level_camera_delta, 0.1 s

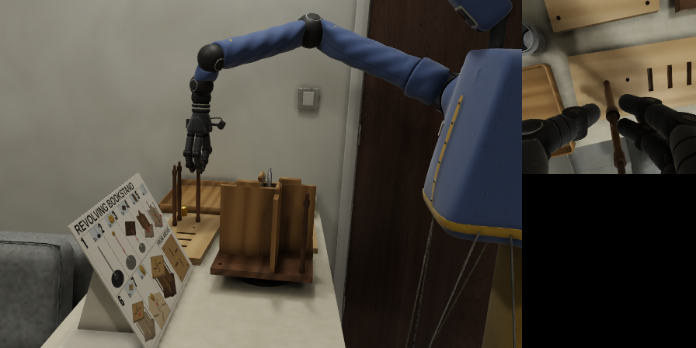R -190 364 1567, -1 100 -5, -32 -5 -94, 19, tips 0 -21 176, 15 20 178, -15 20 177. Base. Camera 581, 1 24 97, 100 -4 0

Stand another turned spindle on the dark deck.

R499503500500500500493t500504500i500496500m500496500 B500500500
